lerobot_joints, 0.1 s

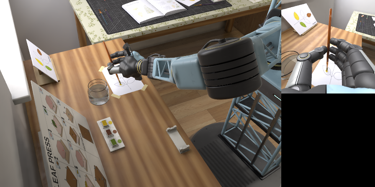R joints -24 70 -56 135 23 -32 148, 509 -435 103, 26 -87 -42, -96 -28 0, 4, tips 0 -14 176, 30 13 177, 0 13 177, -30 13 178. Torso joints 522. Camera 925 460 910, -37 -60 -71, -85 52 1
{"j1.pos": -23.6, "j2.pos": 69.9, "j3.pos": -55.7, "j4.pos": 135.1, "j5.pos": 23.1, "j6.pos": -32.4, "j7.pos": 147.8, "grip.pos": 2, "thumb_x.pos": 0.0, "thumb_y.pos": -13.6, "thumb_z.pos": 175.5, "index_x.pos": 30.3, "index_y.pos": 13.2, "index_z.pos": 177.3, "middle_x.pos": 0.0, "middle_y.pos": 13.5, "middle_z.pos": 177.5, "ring_x.pos": -30.3, "ring_y.pos": 13.3, "ring_z.pos": 177.5, "t1.pos": 522.0}

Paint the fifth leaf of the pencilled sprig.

{"j1.pos": -23.8, "j2.pos": 69.7, "j3.pos": -55.3, "j4.pos": 136.3, "j5.pos": 23.2, "j6.pos": -33.4, "j7.pos": 147.9, "grip.pos": 0, "thumb_x.pos": 0.0, "thumb_y.pos": -4.2, "thumb_z.pos": 171.5, "index_x.pos": 30.3, "index_y.pos": 7.5, "index_z.pos": 174.9, "middle_x.pos": 0.0, "middle_y.pos": 6.9, "middle_z.pos": 174.8, "ring_x.pos": -30.3, "ring_y.pos": 8.0, "ring_z.pos": 175.4, "t1.pos": 522.0}
